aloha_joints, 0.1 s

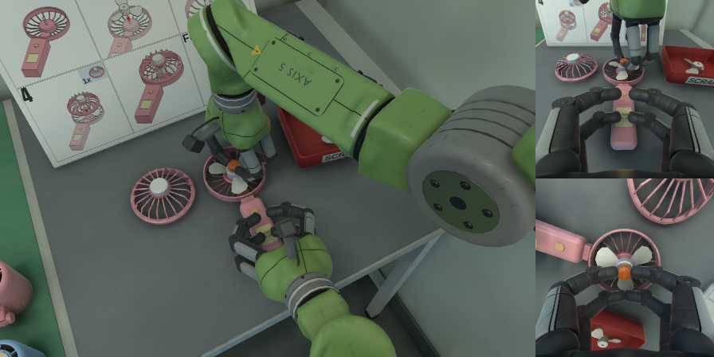R joints -6 12 15 61 147 106 145, 522 -151 27, 0 0 -100, 99 12 0, 13, tips 19 -15 130, 18 15 131, -18 6 131, -18 -6 131. L joints -64 -16 15 70 93 51 -11, 409 -104 44, 86 -26 -44, -29 -96 0, 8, tips 18 12 131, 18 -12 131, -18 -12 131, -18 12 131. Torso joints 841. Base. Camera 187 67 604, 41 -34 -85, -64 -77 -1
[-1.124, -0.273, 0.268, 1.220, 1.630, 0.895, -0.183, 0.06, 0.018, 0.012, 0.131, 0.018, -0.012, 0.131, -0.018, -0.012, 0.131, -0.018, 0.012, 0.131, -0.101, 0.205, 0.264, 1.061, 2.559, 1.855, 2.534, 0.11, 0.019, -0.015, 0.130, 0.018, 0.015, 0.131, -0.018, 0.006, 0.131, -0.018, -0.006, 0.131, 0.841, 0.000, 0.000, 0.000]

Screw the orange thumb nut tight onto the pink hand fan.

[-1.125, -0.250, 0.243, 1.189, 1.602, 0.890, -0.137, 0.06, 0.018, 0.012, 0.130, 0.018, -0.012, 0.130, -0.018, -0.009, 0.131, -0.018, 0.020, 0.136, -0.098, 0.202, 0.258, 1.073, 2.557, 1.859, 2.670, 0.13, 0.019, -0.017, 0.130, 0.018, 0.017, 0.131, -0.018, 0.008, 0.131, -0.018, -0.008, 0.131, 0.840, 0.000, 0.000, -0.001]
